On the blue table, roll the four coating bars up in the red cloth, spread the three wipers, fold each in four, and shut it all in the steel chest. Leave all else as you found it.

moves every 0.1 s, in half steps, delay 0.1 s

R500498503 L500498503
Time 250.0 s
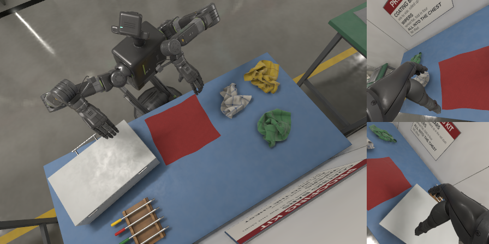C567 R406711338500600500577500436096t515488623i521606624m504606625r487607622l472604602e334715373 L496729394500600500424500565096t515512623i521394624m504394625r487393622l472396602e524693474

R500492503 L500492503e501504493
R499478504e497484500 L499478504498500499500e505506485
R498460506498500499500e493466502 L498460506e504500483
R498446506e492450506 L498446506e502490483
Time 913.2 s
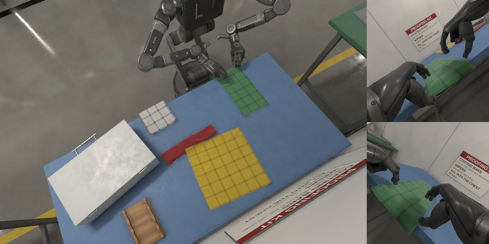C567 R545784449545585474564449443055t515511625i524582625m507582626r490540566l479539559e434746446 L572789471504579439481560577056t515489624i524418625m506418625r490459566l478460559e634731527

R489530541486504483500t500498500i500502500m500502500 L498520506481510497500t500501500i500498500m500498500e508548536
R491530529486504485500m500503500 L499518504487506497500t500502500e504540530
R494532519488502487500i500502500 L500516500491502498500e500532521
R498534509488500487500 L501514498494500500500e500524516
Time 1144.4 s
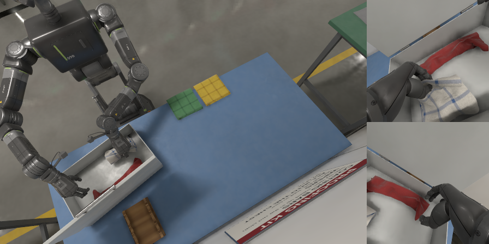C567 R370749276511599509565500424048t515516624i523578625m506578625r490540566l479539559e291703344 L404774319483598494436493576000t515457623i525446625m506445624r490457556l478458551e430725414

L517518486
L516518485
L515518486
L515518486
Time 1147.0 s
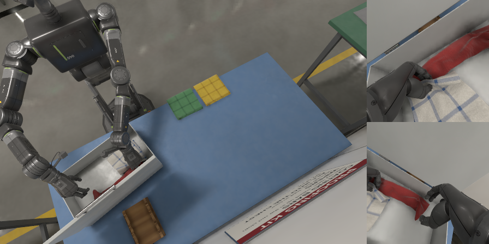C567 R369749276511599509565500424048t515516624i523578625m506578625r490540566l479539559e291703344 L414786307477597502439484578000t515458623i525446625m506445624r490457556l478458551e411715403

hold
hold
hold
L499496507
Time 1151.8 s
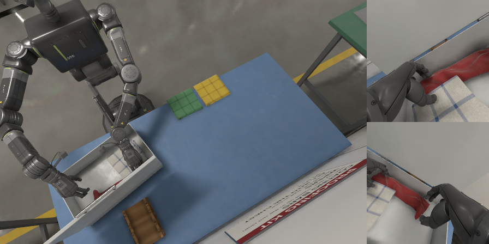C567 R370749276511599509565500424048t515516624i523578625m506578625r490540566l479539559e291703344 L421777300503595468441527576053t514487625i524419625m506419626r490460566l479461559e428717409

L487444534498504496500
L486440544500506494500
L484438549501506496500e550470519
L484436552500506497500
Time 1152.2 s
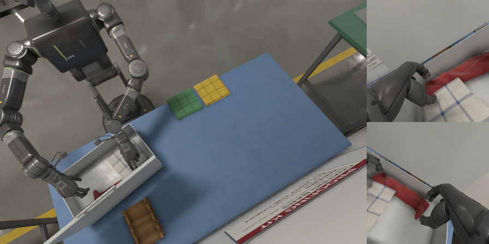C567 R370749276511599509565500424048t515516624i523578625m506578625r490540566l479539559e291703344 L418766307505594467444530577053t514487625i524419625m506419626r490460566l479461559e439713414

L486438556500506497500
L490442560500506494500
L498446564500508494500
L502448568500508494500e547472535
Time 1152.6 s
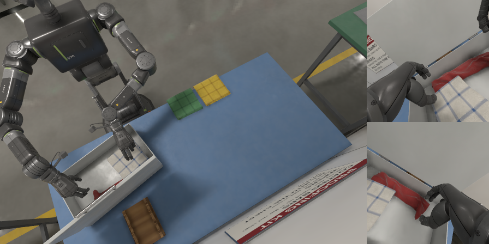C567 R370749276511599509565500424048t515516624i523578625m506578625r490540566l479539559e291703344 L415754319507594466448532579053t514487625i524419625m506419626r490460566l479461559e449708420

L505452565500508494500e544470535
L503468542
L503490518501502498500
L500498503
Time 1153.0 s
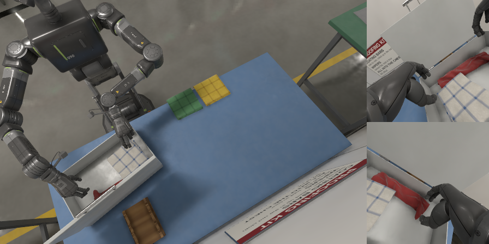C567 R370749276511599509565500424048t515516624i523578625m506578625r490540566l479539559e291703344 L416746329508593465452535581053t514487625i524419625m506419626r490460566l479461559e455704425

hold
hold
hold
R514496541491506495500t500497500i500503500m500503500 L514500520497502500500
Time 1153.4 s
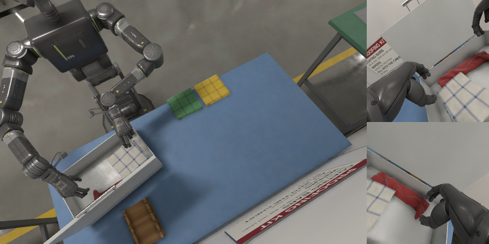C567 R370749276511599509565500424048t515516624i523578625m506578625r490540566l479539559e291703344 L416746329508593466453534581053t514487625i524419625m506419626r490460566l479461559e455704425

R527498579484510488500 L525502535494502500500
R535500604479510485500 L532504546494502500500
R535498604482510484500 L532502546493502502500
R536498602482510484500 L534504543493504502500
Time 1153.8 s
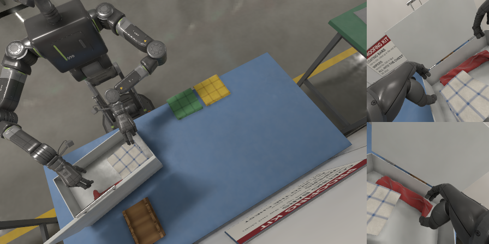C567 R375749290519598497560487421053t515513624i523581625m506581625r490540566l479539559e279707346 L421747335508592462454537581053t514487625i524419625m506419626r490460566l479461559e461706433

R537500601482510484500 L534504540e532502552
R538500599482508484500 L531504540494502500500e528498548
R537500598482510484500 L532504543494502500500e526496549
R534498598480510483500 L532504543494504500500
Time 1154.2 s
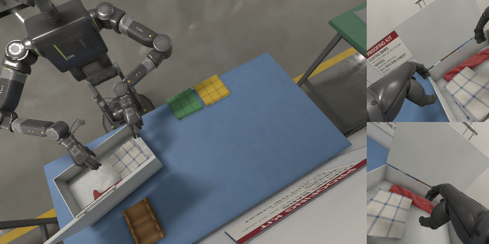C567 R383749310528594483552470420053t515513624i523581625m506581625r490540566l479539559e277714349 L427748343506591458455540580053t515487625i524419625m506419626r490460566l479461559e467706444

R532498591482510484500 L530504539494502500500
R520498560489506491500 L519502527
R509498523495502496500
hold
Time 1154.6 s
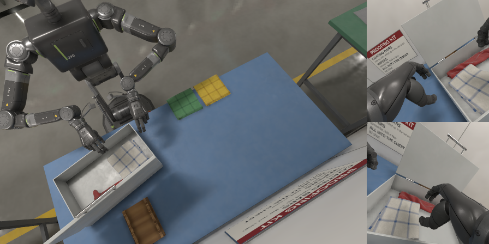C567 R388749325535589472544458421053t515513624i523581625m506581625r490540566l479539559e281722351 L433749350506589455456542579053t514487625i524419625m506419626r490460566l479461559e470706451

hold
hold
hold
hold
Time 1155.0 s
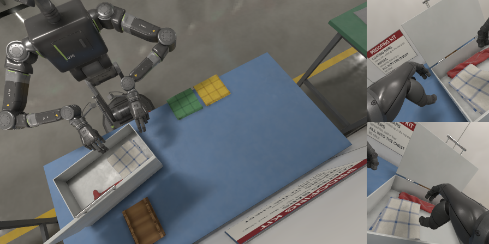C567 R388749325536589472544458421053t515513624i523581625m506581625r490540566l479539559e281722351 L432749349506589456456542579053t515487625i524419625m506419626r490460566l479461559e470706451

R499496504 L499498502
hold
hold
hold
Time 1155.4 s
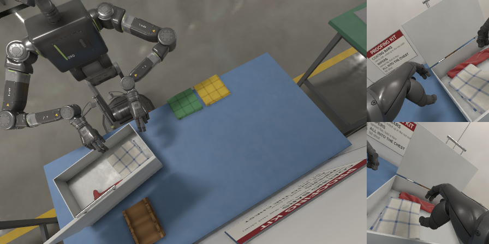C567 R388749325536589472544458421053t515513624i523581625m506581625r490540566l479539559e281722351 L432749349506589455456542579053t515487625i524419625m506419626r490460566l479461559e470706451

B500502500
L499496502 B500507500
B500514500
B500522500
B500529500
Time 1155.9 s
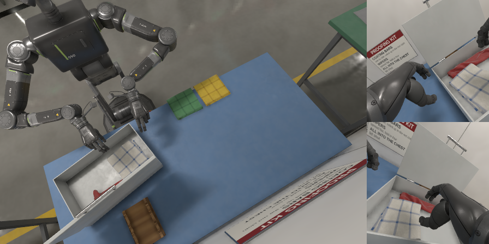C567 R391749326536589472544458421053t515513624i523581625m506581625r490540566l479539559e286722354 L435748351506589456456542579053t515487625i524419625m506419626r490460566l479461559e475706453

B500536500
B500542500
B500548500
B500553500
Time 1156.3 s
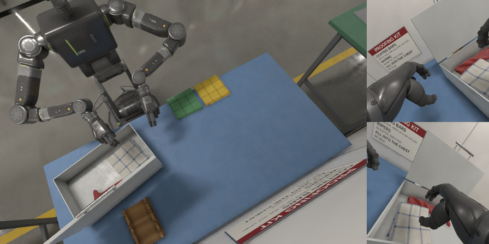C567 R406749335536589472544458421053t515513624i523581625m506581625r490540566l479539559e301722362 L450749359506589456456542579053t515487625i524419625m506419626r490460566l479461559e490706462

B500557500
B499560500
B499563500
B500565500
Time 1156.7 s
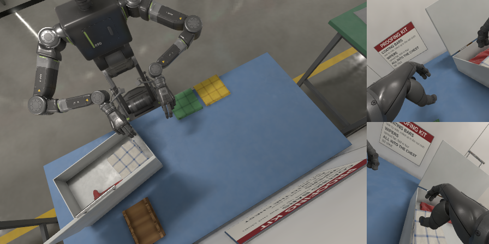C567 R427749347536589472544458421053t515513624i523581625m506581625r490540566l479539559e323722375 L472749371506589456456542579053t515487625i524419625m506419626r490460566l479461559e512706475

B500566500
B500567501
B500567501
B500565500
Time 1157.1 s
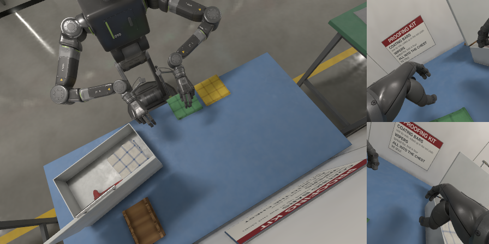C567 R453749361536589472544458421053t515513624i523581625m506581625r490540566l479539559e348722389 L497749385506589456456542579053t515487625i524419625m506419626r490460566l479461559e537706489

B500562500
B500559500
B500554500
B500550500
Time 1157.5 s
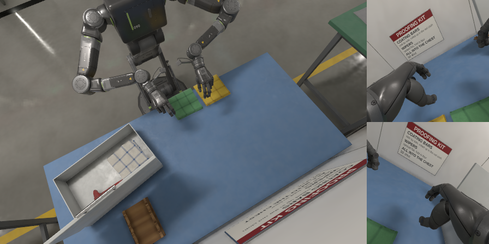C567 R476748374535589472544458421053t515513624i523581625m506581625r490540566l479539559e371722401 L520749399505589455456542579053t514487625i524419625m506419626r490460566l479461559e560706501

B500545500
B500539500
B500532500
B500526500
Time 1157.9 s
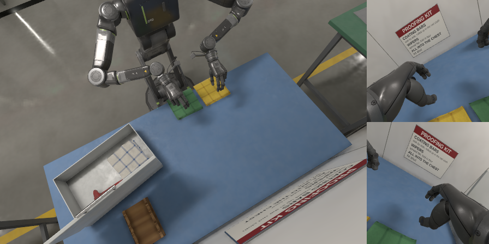C567 R492748383535589472544458421053t515513624i523581625m506581625r490540566l479539559e386722410 L536749408505589455456542579053t514487625i524419625m506419626r490460566l479461559e575706510

B500518500
B500511500
hold
hold
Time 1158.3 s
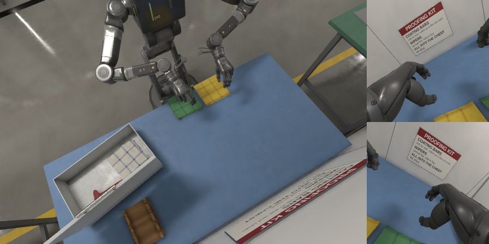C567 R498748387535589472544458421053t515513624i523581625m506581625r490540566l479539559e390722413 L543749411506589455456542579053t514487625i524419625m506419626r490460566l479461559e579706512

hold
hold
hold
R484520531493500496500 L484520531493500496500
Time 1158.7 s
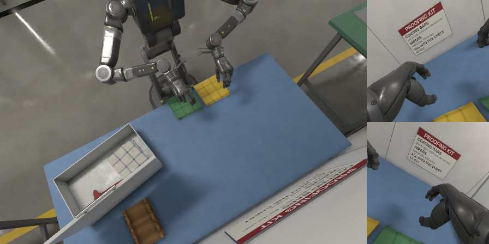C567 R498749386536589472544458421053t515513624i523581625m506581625r490540566l479539559e390722412 L542749411506589456456542579053t515487625i524419625m506419626r490460566l479461559e579706512

R466542558485500493500 L466542558485500493500
R453554573482500490500 L456554573481500491500
R451552572481500489500e453544542 L456552573479500490500e491556532
R457554568481500489500 L460554568481500489500
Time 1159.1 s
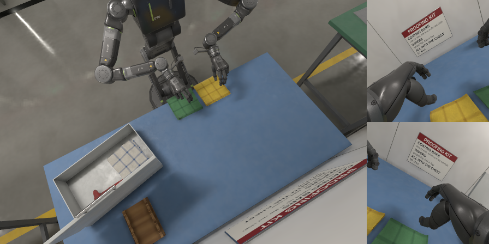C567 R491757397540584464541448425053t515513624i523581625m506581625r490540566l479539559e382731420 L536757421510584447458552574053t515487625i524419625m506419626r490460566l479461559e578717519

R459554565482500490500 L461554564482502490500
R465552562485498493500 L465552559485502493500
R467548556487498494500 L467548556487500494500e482544521
R471548549488500495500 L470546550490500494500
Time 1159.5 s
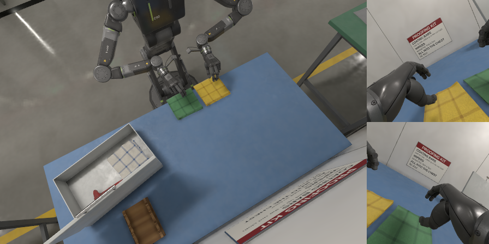C567 R484767410546576454538437432053t515513624i523581625m506581625r490540566l479539559e375739429 L528767434515576437462563568053t514487625i524419625m506419626r490460566l479461559e575728525

R474548546490500494500e487524531 L472548547490500494500
R478548541491500495500e491522526 L478548541490500494500
R480546536491500495500t500501500i500498500m500498500e493522526 L480546536491500495500t501500500m500501500
R486546525t501505500e496520523 L486546525t501495499i500502500m500503499r500500499
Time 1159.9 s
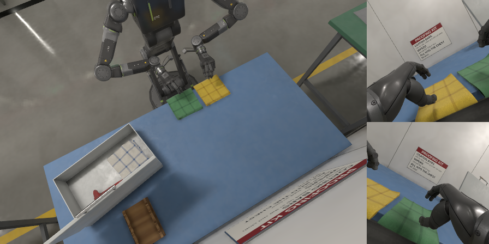C567 R478777418548571449535431437053t515513624i523581625m506581625r490540566l479539559e372743435 L523777443518571432465570563053t515487625i524419625m506419626r490460566l479461559e571735528

R491546516t500501500e501516517 L491546516498500499500t500499500m500502500r499500500
R498544506e506512511 L498544506t500496500i500503500m500502500r500500499
R500544500500500500500 L500544500t500501500i500501500m500499500r500500501
R501544498 L501546498i500499500m500499500
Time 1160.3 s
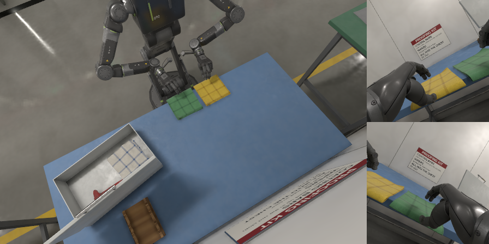C567 R477786421549570448534429438050t515515624i523579625m506579625r490540566l479539559e373746438 L522786446519569430466571562047t515484624i524422625m506422625r490460566l479461559e568739528

R500540500 L501542498i500499500
R500526500 L500524500
Lr500500499
hold
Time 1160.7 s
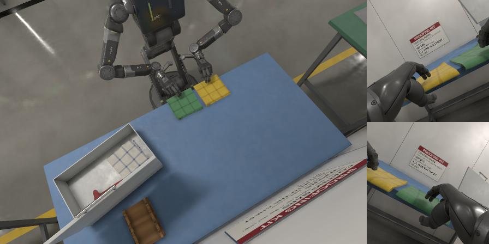C567 R477793421549570448534429438050t515514624i523579625m506579625r490540566l479539559e374748439 L522793446519570431466571562050t515485624i524421625m506421625r490460567l479461559e566742528

hold
hold
L501500498
R501500496 L503500497
L501500496
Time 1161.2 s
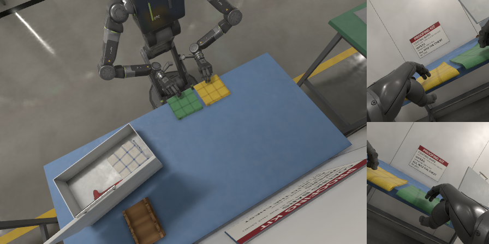C567 R477793421549570448534429438050t515514624i523579625m506579625r490540566l479539559e374748439 L522793445519570431466571562050t515485624i524421625m506421625r490460566l479461559e566742528

hold
hold
hold
R506500490i500501500m500501500 L506502490t500501500i500499500
R511502478i501500500m500500501 L511504478i500499500e500496484
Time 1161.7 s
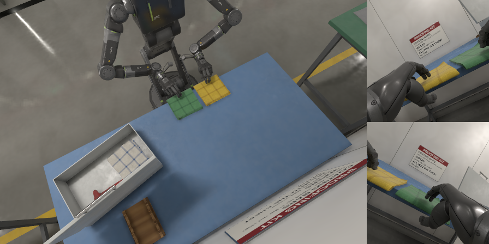C567 R477794420549570448535429438050t515514624i523579625m506579625r490540566l479539559e375748439 L522794444519570431466571562050t515486624i524421625m506421625r490460566l479461559e566742527

R512502476m500500501 L512502476i500500501e502494483
R511500481m500499500 L509500481i500501500
R509498484 L509498484i500501500
R507498485t500503500i499497500m500496499 L507496485t500497500i500503499m500503500
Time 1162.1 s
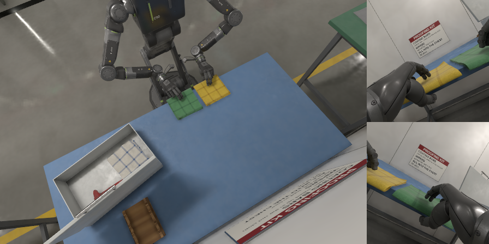C567 R480794416549570448535429438050t515514624i524579625m506579626r490540566l479539559e376748438 L524794440519570431466571562050t515486624i524421626m506421625r490460566l479461559e566741525

R502496494t500508500i499492500m500495499 L505496494t500491500i500505500m500508500
R500494503t500510500i500490500m500495500 L499494502t500489500i500505500m500510500
R498492506t500504500i500496500m500496500 L498494506t500501500i500505500m500505500
R498492506t500497500i500497500m500496500 L498492506t500503500i500505500m500503500
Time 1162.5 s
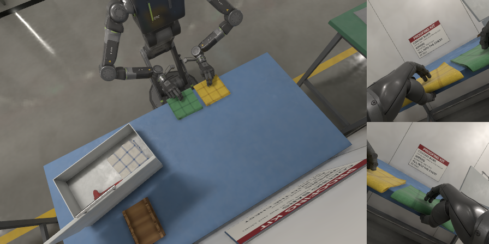C567 R480793415549570448535429438035t515521624i524570625m506573625r490540566l479539559e376748438 L525793440519570431466571562036t515480624i524427625m506430625r490460566l479461559e566740525

R497492503t500499500i500501500m500498500 L498492506t500498500i500501500
R496494505t501505500i500498500 L496494505t501490499i500502500m500504499r500499499l500500499
R497494503t500502500m500499500 L497494503t500498500i500502500m500502500r500499500l500500501
R499494504t500506500i500493500m500493500 L499494504t500496500i500508500m500505500r500500501l500500501
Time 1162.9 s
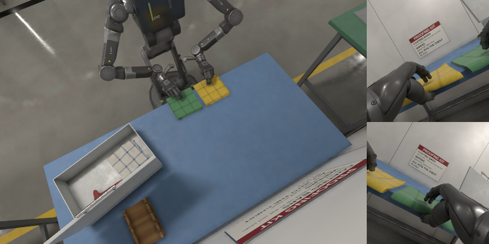C567 R479792416549570448535429438033t515523624i524569625m506571625r490540566l479539559e376747438 L524792440519570431466571562030t516476624i524430625m506433625r490459565l479461559e566740525

R499494504t500510500i500496500m500490500e501496493 L499494504t499493500i500505500
R497494503i500496500m500495500 L499494504t500490500i500505500m500505500
R499494502t500504500i500496500m500496500 Lt500496500i500504500m500504500
R499496502t500499500i500496500m500495500 L499494502t500496500i500505500m500505500
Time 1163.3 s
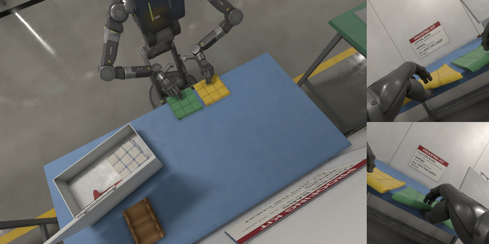C567 R479791417549570448535429438018t515530624i524563625m506563625r490540566l479539559e375747437 L524791441519570431465571562017t515469624i524437626m506438625r490460566l479461560e567740526

R500496503i500495500 L499496502t500496500i500505500m500505500
R497496503i500495500m500495500 L500496503i500506500m500505500
Rt500499500i500495500m500495500 L500498503t500501500i500506500m500505500
R497498503i500495500m500495500 L499496502t500501500i500506500m500505500
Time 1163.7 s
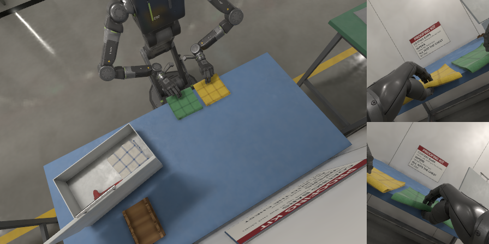C567 R478791417549570448535429438013t515529624i524557625m506556625r490540566l479539559e375747437 L524791442519570431466571562008t515467625i524444626m506444625r490460566l479461560e567740526

R500498503i500495500m500495500 L497496503i500506500m500505500
R500496503i500495500m500495500 Li500506499m500505500
Ri500495500m500495500 Li500506499m500506500
Ri500494499m500495500 Lt500496499i499503499m500502499
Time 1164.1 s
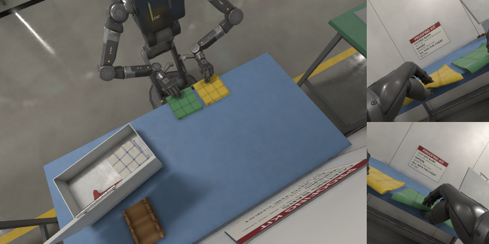C567 R478790418549570448534429438008t515528624i524552626m506550626r490540566l479539559e375747437 L523790442519570431466571562004t515469625i524451625m506449626r490460566l479461560e567740526

Rt500506499i499497499m500497499 Lt501486496i498506498m499505496r500500498l500500498
Rt501516496i498494497m499493496r500500498l500500498 Lt502477492i497509496m499509494r500500497l501500497
Rt502524492i497492496m498489493r500500497 Lt503474491i497511495m499511494r500500497
Rt503525491i497491496m498488493r500500497l501500497 Lt502476491r500500497l501499497
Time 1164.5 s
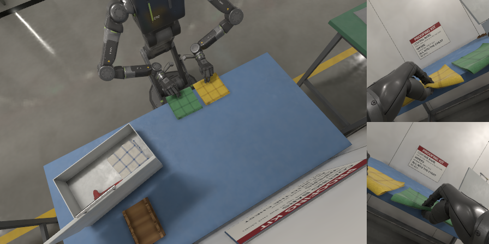C567 R478790418549570448534429438001t515531624i523546624m507548625r490540564l479539558e375747437 L523790442519569431466571562000t516465624i525452625m507450625r490460564l479461557e567740526

Rr500500497 Lt502476491r500500497
Rm497489494r500500497l501501498 Lm497512494r500500497l500500498
Rt502525492r500500497l500500498 Lt502476491r500500497l500500498
Rr500500497l500500498 Ll500500498
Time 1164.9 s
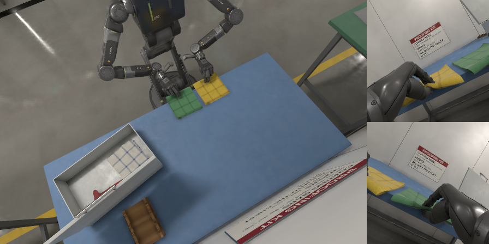C567 R478790418549569448534429438000t515532624i522547624m506548625r490540560l479540555e375747437 L523790442519569430466571561000t515465624i526453625m504452625r491460560l479460554e567740526

Rl500500498 Lr500499497l500499498
Ri497489495m499487493r500501498l500501498 Ll500499498
R500496497r500501498l500501498 L501498498502500501500
R505484491503500503500t503525491 L504486493504500501500r499499499l500499499
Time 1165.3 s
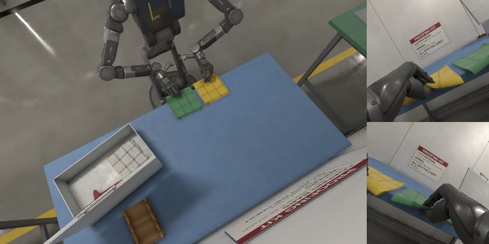C567 R478790418549570448534429438000t514533624i521548625m507548626r490541558l479540552e375747437 L523790442519569431465571562000t515464624i526453625m503452625r491459557l479459552e567740526

R509472487507500504500r499501499l500501499 L508474488507500504500r499499499l500499499e514478493
R512466484507500504500i499488495l500501499 L510468485509500505500e518474492
R512466484507500504500r500501499 L510466485507500504500r500499499e517476493
R510468485507500504500r500502499 L507466485507500504500e514478496
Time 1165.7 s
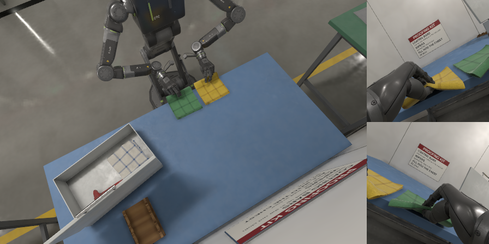C567 R480784415547573451536433435000t515533624i525546624m507547626r490542557l478542551e375744434 L525784439517574434464566565000t515464624i526453625m503452625r490458556l478458551e570736525

R509466484507500504500i495491496 L507466485506500505500r500499499e514476493
R510464482507500504500 L509464484506500505500e514476493
R511464481509500505500 L510464482509500505500
R513460479510498506500 L511460481510498506500
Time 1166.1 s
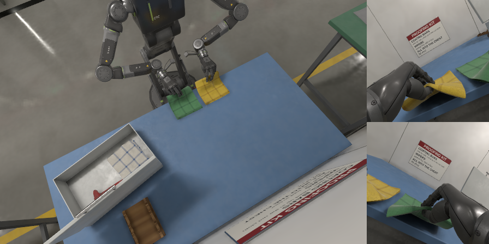C567 R482778411545578456538438431000t515533624i525546624m507547626r490543556l478542551e375740430 L526777436514577438461562569000t515464624i526453625m503452625r490457556l478458551e573731524

R511456475512498508500 L513458479512498508500
R512454474513498509500 L511454478513496506500
R512452474513498509500 L511452478513496506500
R512454474513496506500e510460467 L510452477513498509500e511462478
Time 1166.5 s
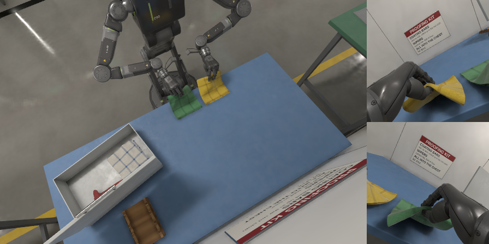C567 R485769406541584463543447427000t515533624i525546624m507547626r490543556l478542551e377735425 L529769432512583446457553573000t515464624i526453625m503452625r490457556l478458551e575725521

R512452474513496506500 L511452478513498509500e511460478
R512452474513498509500 L512452476513496509500e510462477
R514452475513498509500 L511454478515496507500e508464478
R514452475513496509500 L510452479513498506500e507464480
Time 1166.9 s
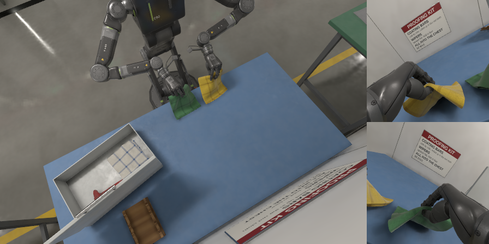C567 R487760401537589473547457423000t515533624i525546624m507547626r490543556l478542551e379726418 L531760427507589455452543577000t515464624i526453625m503452625r490457556l478458551e578717517

R511452475513496509500 L509452481512498508500e506464481
R509450474513496509500 L507452482513496509500
R510450477513496509500 L506448484513494509500
R510450477513496509500 L505448485513494509500
